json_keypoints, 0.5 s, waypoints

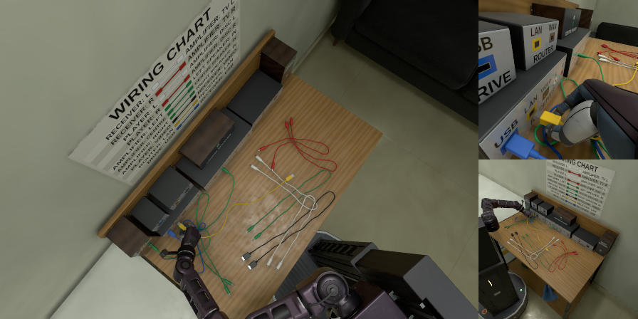R 346 -589 39, 15 -52 -84, -95 -30 2, 2, tips 13 28 104, 14 49 106, 6 37 56, -9 35 50, -18 34 45. Base. Camera 183 -435 1240, -15 -19 -97, -79 61 0
{"arm": {"points": [328.0, -525.9, 139.2, 356.6, -585.3, 38.3, 335.2, -592.1, 38.7], "thumb": [13.3, 27.9, 103.9], "index": [13.5, 49.4, 106.1], "middle": [5.8, 36.6, 55.7], "ring": [-8.7, 35.3, 50.0], "little": [-18.0, 33.7, 45.2]}, "base": [0.0, 0.0, 0.000]}

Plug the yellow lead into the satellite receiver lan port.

{"arm": {"points": [335.2, -533.4, 138.9, 359.5, -595.5, 38.6, 340.1, -600.6, 39.1], "thumb": [14.5, 32.7, 102.6], "index": [14.3, 43.6, 104.5], "middle": [5.7, 36.6, 55.8], "ring": [-8.8, 35.3, 49.0], "little": [-17.6, 33.7, 45.3]}, "base": [0.4, -0.1, 0.000]}
